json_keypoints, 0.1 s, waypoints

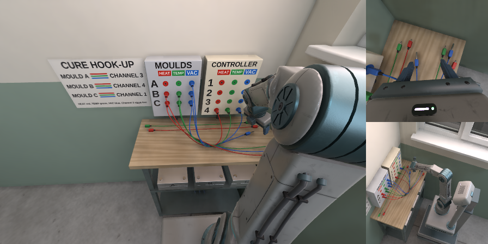R 459 -238 101, 18 -46 -87, -93 -38 1, 70. Base. Camera 8 145 539, 76 -4 -65, -6 -100 0
{"arm": {"points": [438.0, -183.6, 205.7, 500.9, -221.3, 100.7, 417.6, -255.2, 101.4]}, "base": [0.0, 0.0, 0.000]}

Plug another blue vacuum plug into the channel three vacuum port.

{"arm": {"points": [449.0, -180.8, 167.2, 511.5, -221.3, 62.9, 427.1, -252.3, 63.1]}, "base": [0.2, 0.0, 0.000]}
